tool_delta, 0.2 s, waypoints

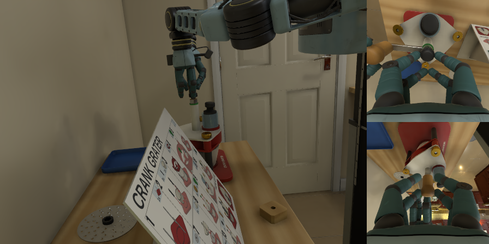R 15 144 981, 0 85 -53, 100 0 -1, 23, tips 19 -20 131, 19 20 131, -19 20 131, -19 -20 131. L -5 155 872, 0 100 0, 9 0 -100, 25, tips 18 20 131, 19 -22 131, -19 -7 127, -19 8 127. Base. Camera 414, -3 27 96, 99 10 0

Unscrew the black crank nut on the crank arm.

R500500500500500500501t500500500i500501500m500483494r500520492 L500499500501500505510t500505500i500494500m500488503r500511503 B500500500
